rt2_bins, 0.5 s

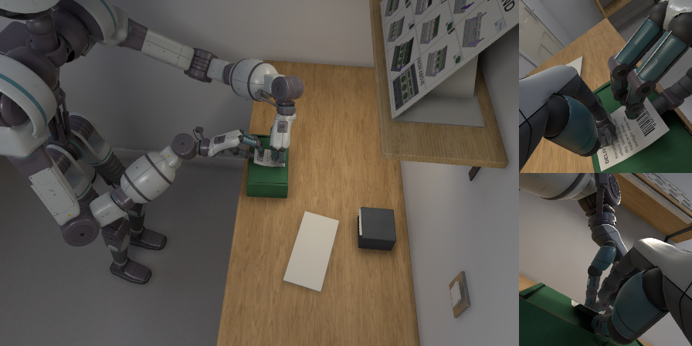R 630 121 975, 80 18 -58, 57 11 82, 24, tips 22 33 153, 30 76 154, 6 77 154. L 703 135 960, 0 0 -100, -23 97 0, 0, tips 20 -52 153, 30 -63 154, 6 -62 153. Base. Camera 916 -831 2220, -16 56 -81, 96 28 0

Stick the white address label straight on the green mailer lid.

0 123 127 128 128 128 128 213 128 130 128 128 128 128 128 128 128 128 128 128 128 128 128 255 128 128 128 128 128 128 128 128 128 128 128 128
